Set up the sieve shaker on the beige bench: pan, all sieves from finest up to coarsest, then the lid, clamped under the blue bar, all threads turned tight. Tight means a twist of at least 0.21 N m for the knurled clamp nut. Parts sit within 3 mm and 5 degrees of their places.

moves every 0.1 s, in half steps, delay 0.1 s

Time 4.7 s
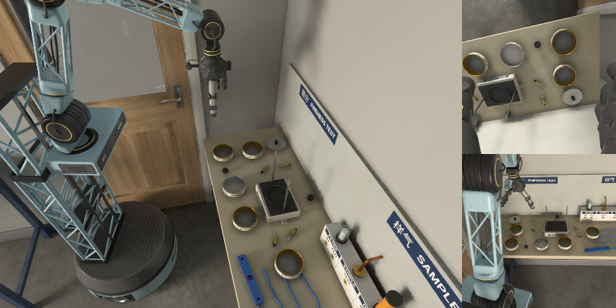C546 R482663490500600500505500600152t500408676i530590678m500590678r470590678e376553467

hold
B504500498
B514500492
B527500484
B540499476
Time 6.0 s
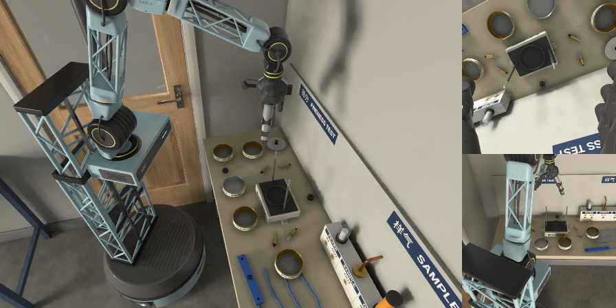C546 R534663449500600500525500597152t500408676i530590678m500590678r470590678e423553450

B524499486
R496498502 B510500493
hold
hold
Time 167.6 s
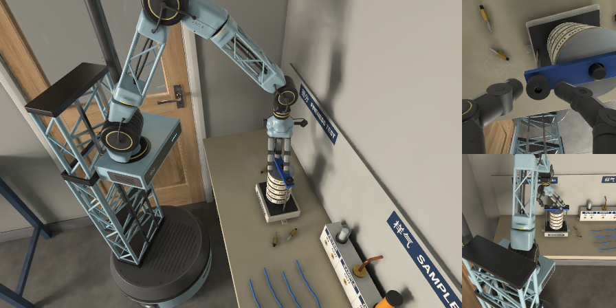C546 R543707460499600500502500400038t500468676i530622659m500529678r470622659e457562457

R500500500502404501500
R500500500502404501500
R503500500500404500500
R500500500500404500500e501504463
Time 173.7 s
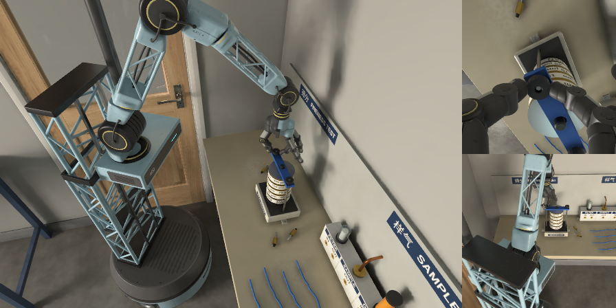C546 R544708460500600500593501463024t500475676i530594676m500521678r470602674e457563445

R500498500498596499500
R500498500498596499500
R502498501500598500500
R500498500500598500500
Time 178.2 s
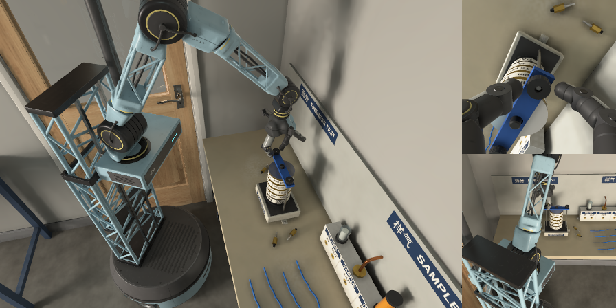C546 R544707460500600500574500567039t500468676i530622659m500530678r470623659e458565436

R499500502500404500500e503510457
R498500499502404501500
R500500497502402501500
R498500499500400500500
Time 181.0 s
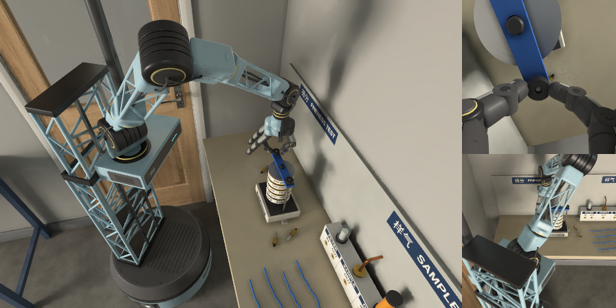C546 R543707460500600500402500522022t500475675i530608670m500521677r470608670e462577404

R499498502499600502500i500495503r500494503
R499498502498602499500
R499498502498602499500i500497501r500499501
R499498502498602499500i500498501r500497501
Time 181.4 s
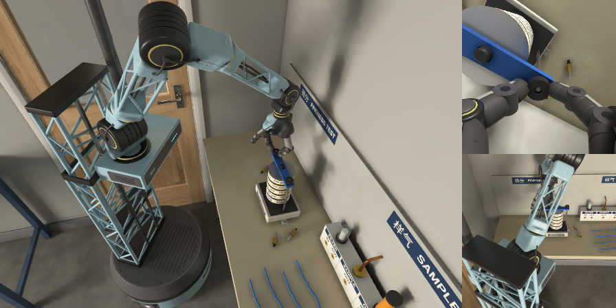C546 R543707460500600500441500580022t500475675i530602673m500521677r470602673e460571415

R502498501500600500500i500498501
R500498500500598500500i500496502r500503498
R502498501500598500500e496488538
R502498501498598499500
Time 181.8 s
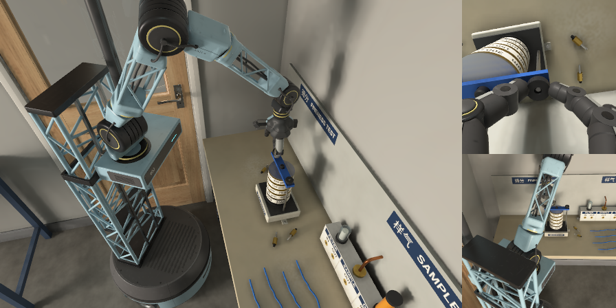C546 R543708460500600500518500598022t500475675i530599675m500521677r470602674e459567427

R500498500498596499500
R500498500500596500500i500498501
R500498500500596500500
R500498500499598502500
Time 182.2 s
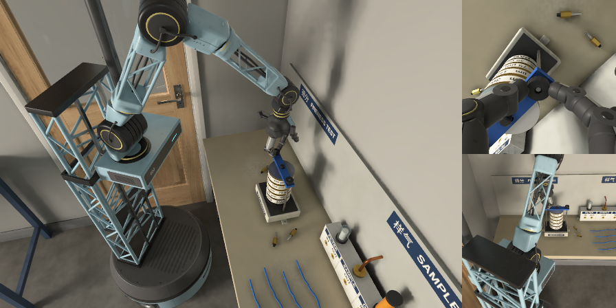C546 R543708460500600500572500569022t500475675i530598675m500521677r470606672e458565434

R500498500499598502500
R501498498500596500500
R500498500498596499500
R500498500498596499500
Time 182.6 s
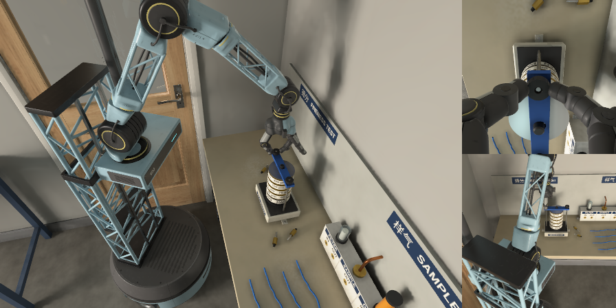C546 R544708460500600501600500506022t500476675i530597676m500521677r470606672e458564441

R498498499500596500500
R498498499500596500500e499498524
R498498499499598502500
R498498499499598502500
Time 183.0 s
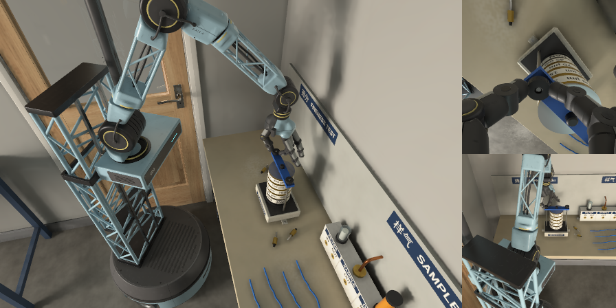C546 R544708460500600500580500440022t500476675i530597676m500521677r470606672e457563448

R498498499498596499500
R498498499498596499500
R498498499500598500500
R498498499500598500500
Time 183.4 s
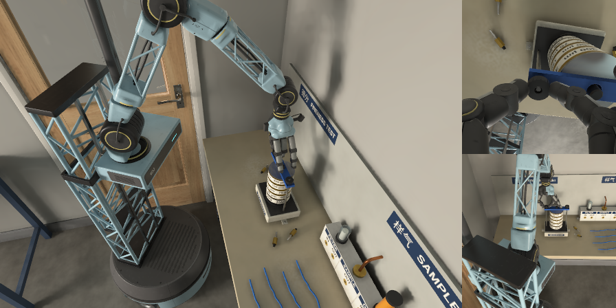C546 R544708460500600500513500401022t500476675i530597676m500521677r470606672e457562455

R497498500500596500500
R497498500498596499500
R497498500500596500500
R497498500500596500500
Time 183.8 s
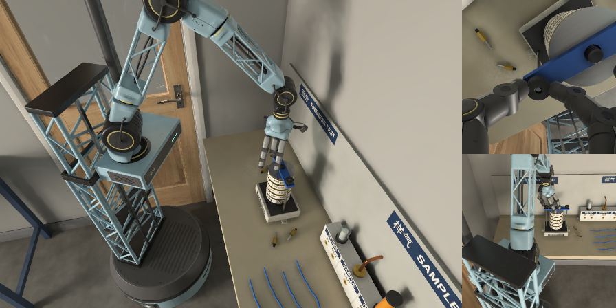C546 R543708460500600500453500412022t500476675i530597676m500521677r470606672e456562460

R497498500500598500500e499502524
R497498500499598502500
R497498500499596502500
R499498502498574499500
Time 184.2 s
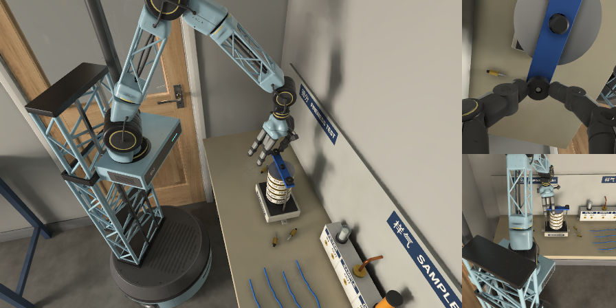C546 R543708460500600500407500464022t500475675i530597676m500521677r470606672e456563466

R497498500498538499500
hold
hold
hold
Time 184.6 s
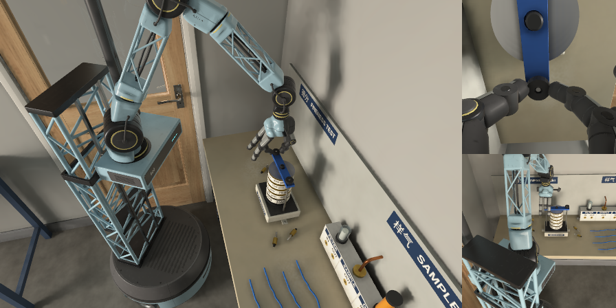C546 R543708460500600500401500489022t500475675i530597676m500521677r470606672e456563470

Rt500507498m500490497r500501499
Rt500501500m500499500r500501500
R499496502500494500500t500499500m500501500
R499496502500488500500r500502499
R500496500500472500500t500500499m500501499
R498498499502454501500t500499499r500499501
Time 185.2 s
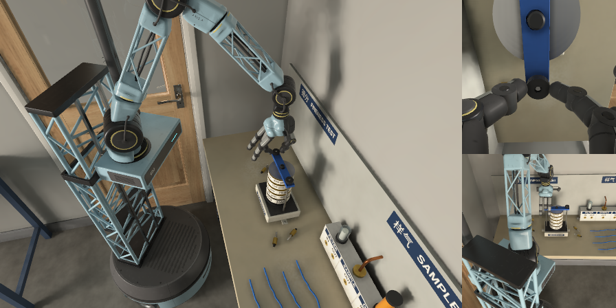C546 R543707460500600500401500485026t500473676i530597676m500523678r470606672e456563469

R500500500502430501500t500496500i500502499m500505500r500501500
R500500500500412500500t500494500i500514492m500507501r500509493
R500500500500404500500i500520487r500513491
R500500500502404501500t500498500i500520487r500515489
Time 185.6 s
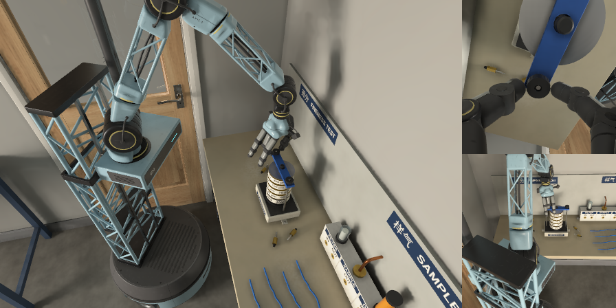C546 R543707460500600500419500442033t500470676i530600674m500526677r470607671e456563465

R501500498502404501500i500515489m500501500r500511491
R500500500501404498500i500510492r500507494
R499498502501404498500i500506495
R500498500502406501500
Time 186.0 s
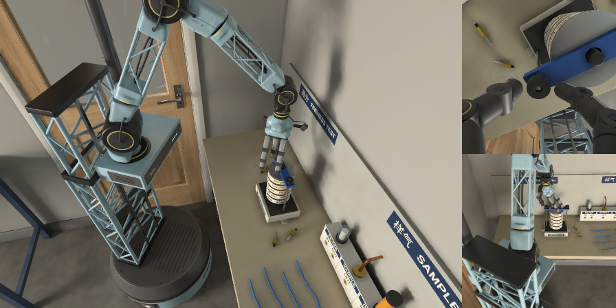C546 R543707460500600500484500401039t500468676i530622659m500530678r470623659e456562458

R501500498502406501500r500501499e503500464
R500502500502404501500r500501499
R500500500500404500500
R502500501500404500500
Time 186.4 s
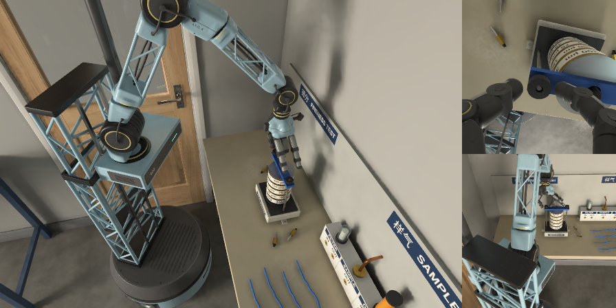C546 R543707460500600500544500410038t500468676i530624657m500530678r470624658e457562452

R500500500502404501500
R498500499502406501500
R500500500503406500500
R499502502501408498500
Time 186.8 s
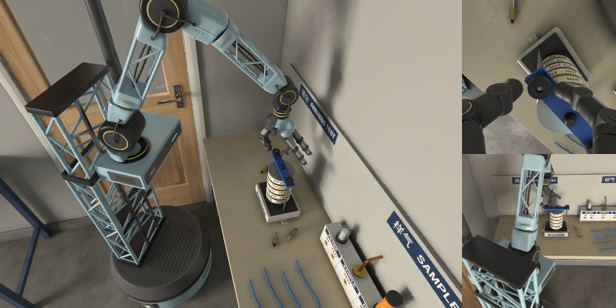C546 R543707460500600500594500467038t500468676i530624657m500530678r470625657e457563445

R500502500500440500500
R500500500500476500500
hold
hold
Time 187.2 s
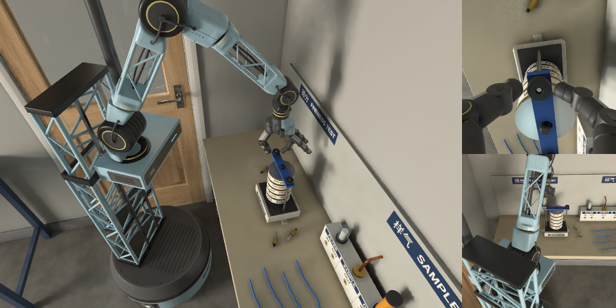C546 R543708460500600500600500503038t500468676i530624657m500530678r470625657e457563443

hold
hold
R500500497t500503500m500497500
R499500494t500506500m500494500
Rt500510500m500491500
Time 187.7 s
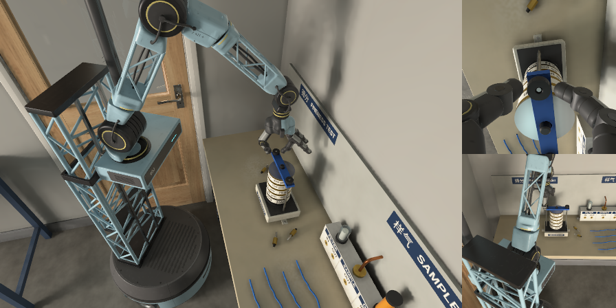C546 R543707460500600500600500503034t500470676i530624657m500527678r470625657e457563443

R501500498500504500500t500511500m500489500
R500500500500516500500t500505500m500497500
R500500500500534500500t500505498i500499501m500490496r500498502
R500500500500560500500t500514494i500496504m500477490r500493506
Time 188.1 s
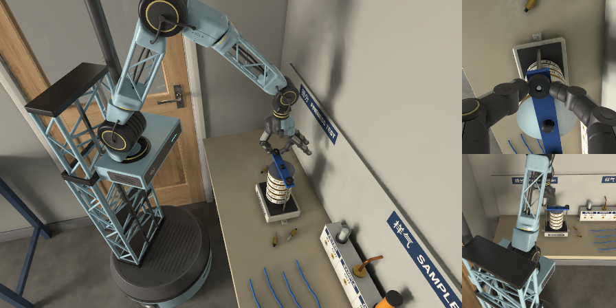C546 R543707459500600500600500495024t500475676i530624657m500523679r470625657e457563443

R502500501500580500500t500522490i500492507m500464482
R500500500500588500500t500522490i500491507m500466483r500492506
R500498500500590500500t500524490i500492506m500464483r500492506e500498523
R500498500500592500500i500492506r500492506
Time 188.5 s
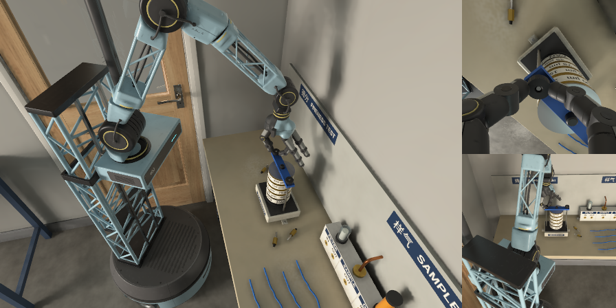C546 R543708460500600500581500442021t500476675i530616664m500521677r470617664e457563448

R500498500498592499500i500492505r500492505
R502498501497590500500i500492505r500492505
R502498501500586500500i500493504r500492505
R503498500500570500500i500493504r500492505
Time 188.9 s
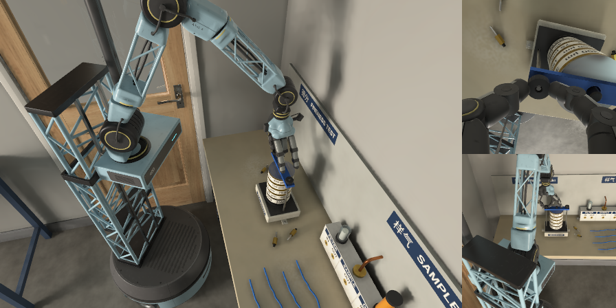C546 R543708460500600500521500402021t500476675i530606671m500521678r470606671e457562455

R501498498500552500500i500493504r500492505
R503498500500542500500
R501498498500542500500i500495502r500497501
R501498498498542499500
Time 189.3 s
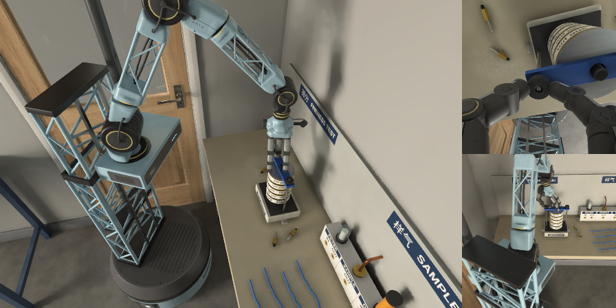C546 R543708460500600500490500400021t500476675i530600674m500521678r470599675e457562457

R503498500498540499500
R501498498500540500500i500497501r500497501
R501498498500542500500
R501498498500542500500
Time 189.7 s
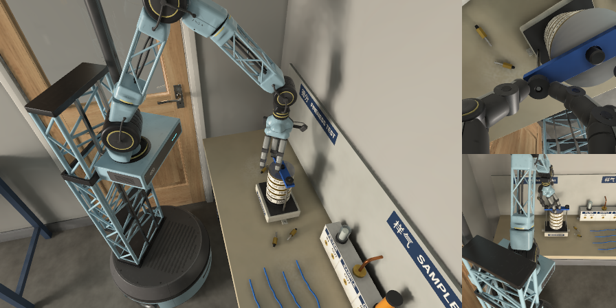C546 R543708460500600500458500409021t500476675i530596676m500521678r470596676e457562461

R501498498500542500500
R502498497500540500500
R502498497500540500500
R501498498500542500500
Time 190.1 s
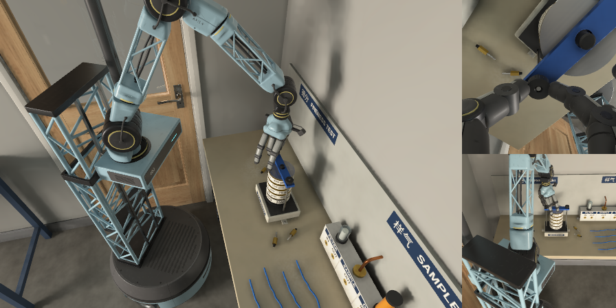C546 R543708460499600500436500423021t500476675i530595676m500521678r470595676e457563463

R502498497498540499500e498500506
R501498498498532499500
R502498497500522500500
R502498497500516500500
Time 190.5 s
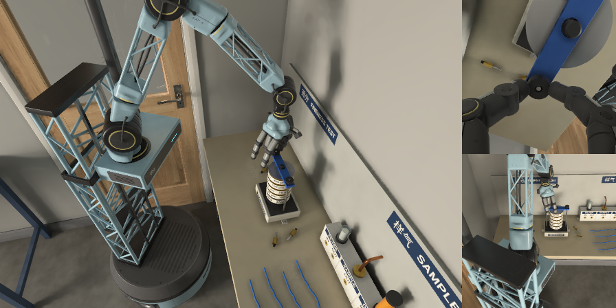C546 R543708460500600500419500441021t500476675i530595676m500521678r470595676e456563465

R502498497500514500500
R501498496501514498500
R502498497501514498500
R502498497500514500500
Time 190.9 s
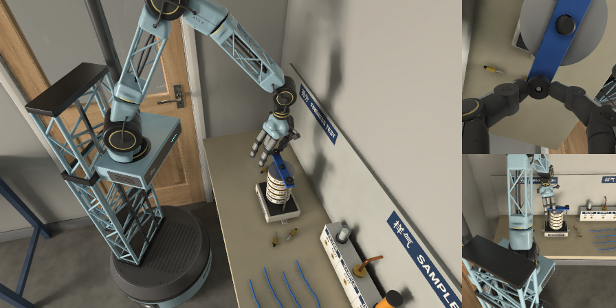C546 R543708460500600500414500450021t500476675i530595676m500521678r470595676e456563465

R500500500500496500500
hold
hold
hold
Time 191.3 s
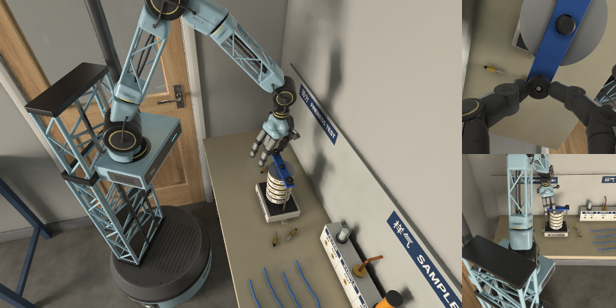C546 R543708460500600500414500449021t500477675i530595676m500521678r470595676e456563465

hold
Rt500513495m500479492
Rt500501500m500498500
R500498497t500499500m500501500
hold
Rt500500499
Rt500500499m500500499
Rt500496500m500504500
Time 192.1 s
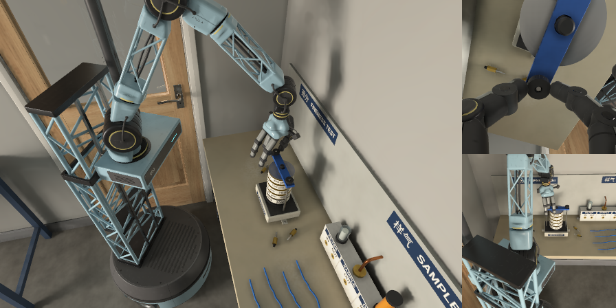C546 R543708460500600500414500449026t500474676i530595676m500523678r470595676e456563465

Rt500491500i500514493m500509500r500514492
Rt500490500i500520489r500520489
Rt500495500i500522487m500505500r500522486
Ri500516489r500517488
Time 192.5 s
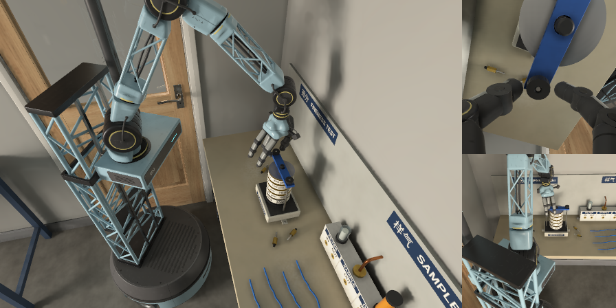C546 R543708460500600500414500449042t500466676i530613667m500531678r470613667e456563465

Ri500511491r500511491
R500490500500494500500
R501470498500482500500i500504496r500504497
R502454491500462500500i500505496
